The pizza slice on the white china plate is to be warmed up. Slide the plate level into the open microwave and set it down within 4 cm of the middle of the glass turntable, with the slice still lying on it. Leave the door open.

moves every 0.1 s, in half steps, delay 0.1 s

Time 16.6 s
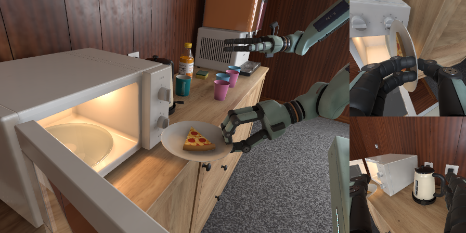C528 R566539475403507476477514596152t500408677i515590678m485590678e679470451 L539585381411545497545589502000t500527679i515507659m485507658e652482363

L419498441499494503500e427492522
L412498449e407488515
L410498458e392484505
L406498470501504502500e383484494
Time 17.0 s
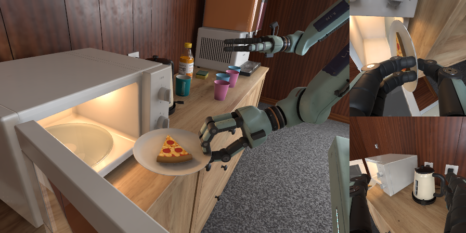C528 R566539476403507476477514596152t500408677i515590678m485590678e679469451 L522586369411545494545589503000t500527679i515507659m485507658e636480367

L402496476501506502500e382484485
L400498484499510503500e384490480
L399496494499512503500e390494474
L401496505501514502500e398498469
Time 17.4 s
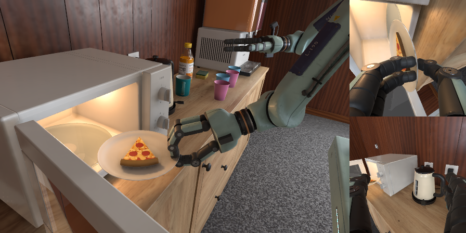C528 R566539476403507476477514596152t500408677i515590678m485590678e679469451 L501586364411546498546589501000t500527679i515507659m485507658e611477364

L402496511501514502500
L407496515499516503500
L413496518499516503500
L422494520501514502500
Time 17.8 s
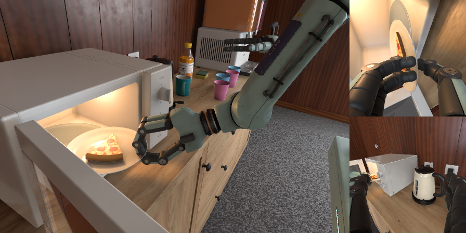C528 R566539476403507476477514596152t500408677i515590678m485590678e679469451 L481586366411546506546589496000t500527679i515507659m485507658e591478359

L429494521501514502500
L432496522501514502500
L433496521502514503500
L436496521502512503500
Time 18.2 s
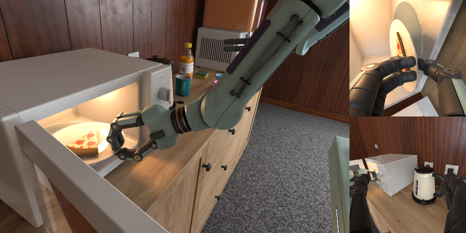C528 R566539476403507476477514596152t500408677i515590678m485590678e679469451 L466586370412546514545589493000t500527679i515507659m485507658e578480353

L439496522501512502500
L443496522499510503500
L448496519501510502500
L457498518500508500500
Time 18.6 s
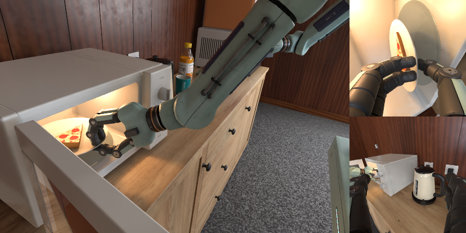C528 R566539476403507476477514596152t500408677i515590678m485590678e679469451 L453586374413546520544589489000t500527679i515507659m485507658e568484349

L466500513498506497500
L479502512499504494500
L488502507500504496500
L493500504501502497500
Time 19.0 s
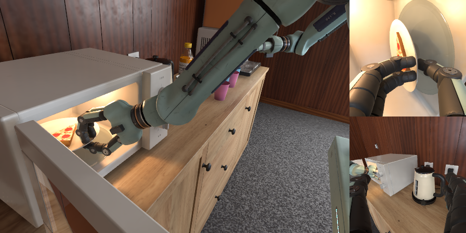C528 R566539476403507476477514596152t500408677i515590678m485590678e679469451 L447587376416549523548587487000t500527679i515507659m485507658e563486347

L498500501499500498500
L500498500500500500500
hold
hold
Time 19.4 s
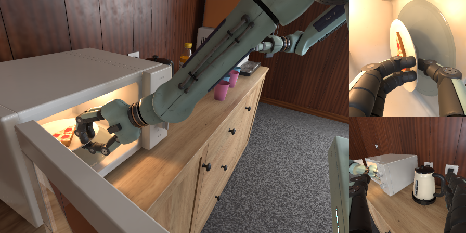C528 R566539476403507476477514596152t500408677i515590678m485590678e679470451 L446588377417551523549586486000t500527679i515507659m485507659e562486346

hold
hold
L501498502499500498500
L500502500499500494500
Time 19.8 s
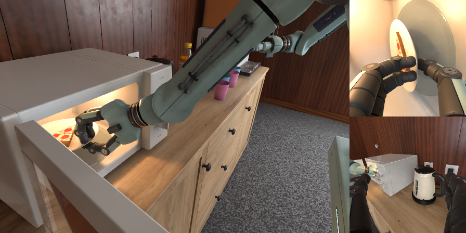C528 R566539476403507476477514596152t500408677i515590678m485590678e679470451 L446588377418552523550586486000t500526679i515507659m485507658e562486346

L498504501498500492500
L497506499498500492500
L498506501
L502508499
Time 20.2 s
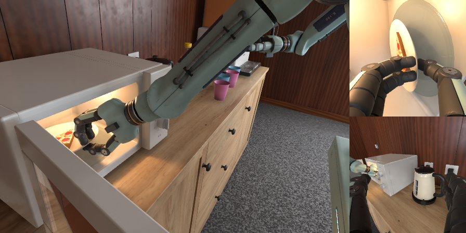C528 R566539476403507476477514596152t500408677i515590678m485590678e679470451 L446589377421557522555582485000t500526679i515507659m485507658e562486345

L502508499
L500508500
L500508500
L502498499
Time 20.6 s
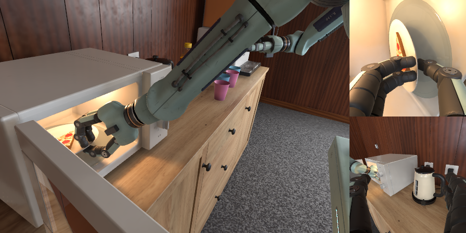C528 R566539475403507476477514596152t500408677i515590678m485590678e679470451 L446591377421557522555582484000t500526679i515507659m485507659e561487345

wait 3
L500498500
hold
Lt500471487i500505498m500505497
Lt500499500i500482511m500482511
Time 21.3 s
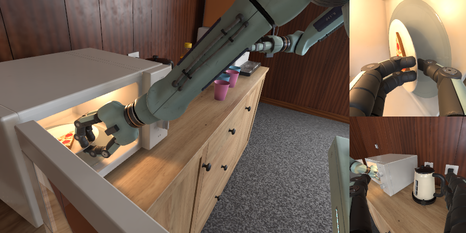C528 R566539476403507476477514596152t500408677i515590678m485590678e679470451 L446591377421557522555582484000t500526679i515507659m485507659e561487345

Lt500500499
Lt500502501i500481510m500481510
L500500500499500498500i500479508m500479508
Li500479507m500479507
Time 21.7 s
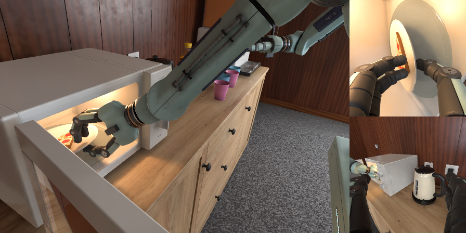C528 R566539475403507476477514596152t500408677i515590678m485590678e679470451 L446591377421557522555582484017t500527680i515487671m485488670e561487345

L500500500t500499499i500480505m500479505
Li500482502m500482502
Li500484500m500483500
Li500484499m500484499
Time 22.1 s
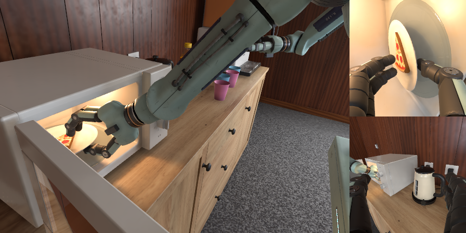C528 R566539475403507476477514596152t500408677i515590678m485590678e679470451 L446591377421558522555582484043t500528680i515463677m485463676e561487345

Li500485498m500485499
hold
hold
Li500498500m500498500
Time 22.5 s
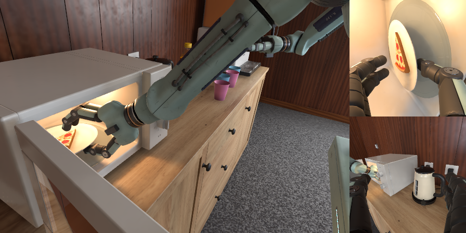C528 R566539476403507476477514596152t500408677i515590678m485590678e679470451 L446591377421558522555582484059t500528680i515446675m485447675e561487345

hold
L503498498
L508498498
L514496496
L518496494
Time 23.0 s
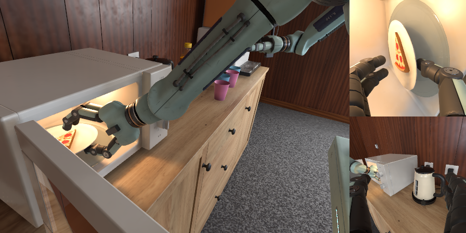C528 R566539475403507476477514596152t500408677i515590678m485590678e679470451 L447591376421558522555582484060t500528680i515445675m485446675e561487345

L519494493
L520494495
L520494495
L522496494
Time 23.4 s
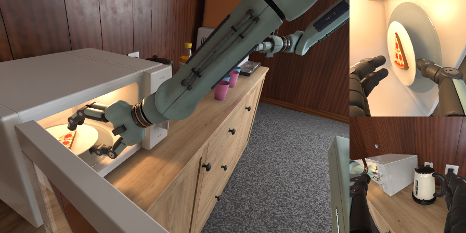C528 R566539475403507476477514596152t500408677i515590678m485590678e679470451 L451590375421558522555582484060t500528680i515445675m485446675e564484344

L524494493
L522494494
L516496495i500500501m500500501
L510500497i500500502m500500502
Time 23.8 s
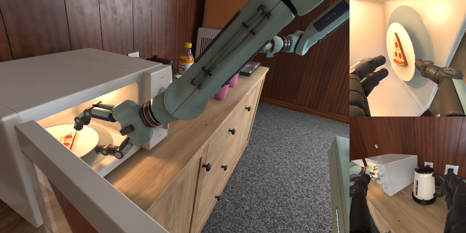C528 R566539475403507476477514596152t500408677i515590678m485590678e679470451 L456589374421558522555582484059t500527680i515445675m485446675e566482343

hold
L502500499
Li500501501m500500501
hold
Lt500501500i500506501m500506501
L507496496t500514497i500515500m500516500
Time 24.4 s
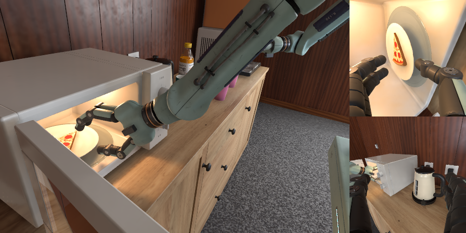C528 R566539476403507476477514596152t500408677i515590678m485590678e679470451 L457589374421558522555582484059t500527680i515445678m485445678e567481343

L520492491t500518497i500511500m500511500
L540486481t500518498i500503500m500502500
L560480472t500514499i500494500m500494500
L573478466t500512499i500490500m500490500
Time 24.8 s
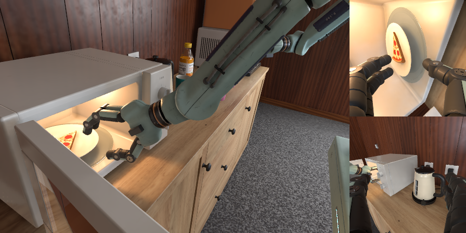C528 R566539476403507476477514596152t500408677i515590678m485590678e679470451 L462587371421558522555582484067t500545677i515456678m485455678e570478342

L578482463t500511500i500489500m500489500
L576486460t500511500i500489500m500489500
L576488460t500511500i500489500m500489500
L563490465500498500500t500511500i500488500m500488500
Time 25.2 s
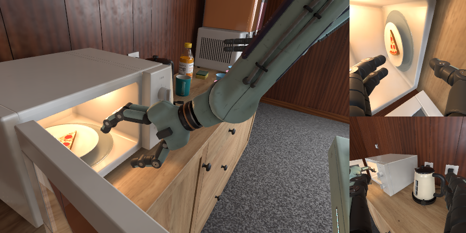C528 R566539476403507476477514596152t500408677i515590678m485590678e679470451 L478583363421557522555582484094t500559677i515443678m485443678e579470334

L546492475t500511500i500488500m500488500
L524496486t500512500i500488500m500489500
Lt500513500i500489500m500489500
L502500499t500511500i500489500m500489500
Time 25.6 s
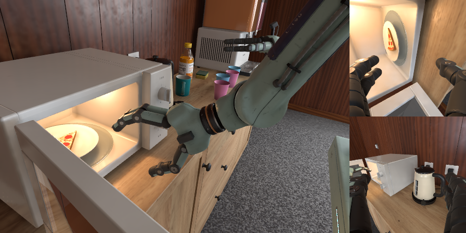C528 R566539476403507476477514596152t500408677i515590678m485590678e679470451 L487581359421557522555582485124t500574677i515428678m485428679e585466328

Lt500510500i500489500m500489500
Lt500510500i500489500m500489500
Lt500509500i500491500m500491500
hold
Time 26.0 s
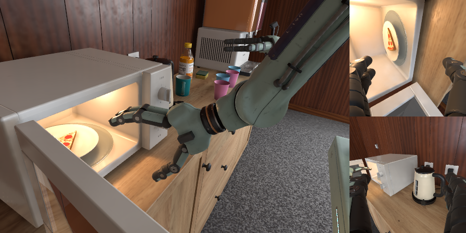C528 R566539475403507476477514596152t500408677i515590678m485590678e679470451 L487581359421557522555582485152t500588677i515413678m485413678e586466329

Lm500498500
hold
hold
hold
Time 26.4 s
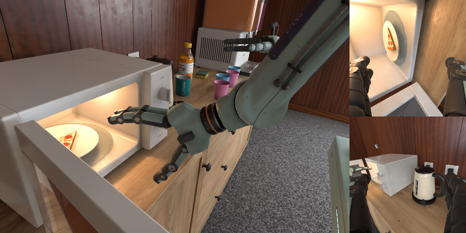C528 R566539475403507476477514596152t500408677i515590678m485590678e679470451 L487581359421557522555582485152t500592677i515409678m485409678e586466329

hold
hold
hold
hold
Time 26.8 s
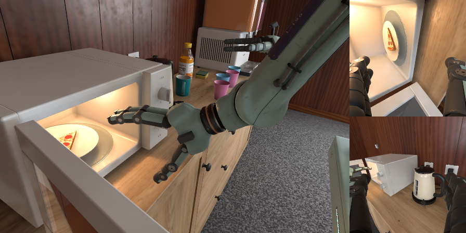C528 R566539475403507476477514596152t500408677i515590678m485590678e679470451 L487581359421557522555582485152t500592677i515409678m485409678e586466329

done
